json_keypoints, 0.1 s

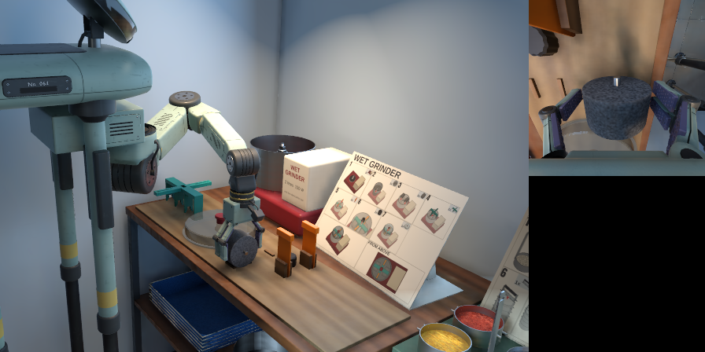R 471 -132 812, 0 0 -100, -100 -3 0, 106. Base. Camera -265 -1237 1479, 56 76 -33, 82 -58 4
{"arm": {"points": [471.4, -131.5, 931.8, 533.9, -130.1, 811.5, 408.1, -133.4, 812.0]}, "base": [0.0, 0.0, 0.000]}

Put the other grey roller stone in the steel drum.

{"arm": {"points": [470.4, -131.4, 932.8, 513.8, -130.6, 813.0, 428.2, -132.9, 812.6]}, "base": [0.1, -0.1, 0.000]}
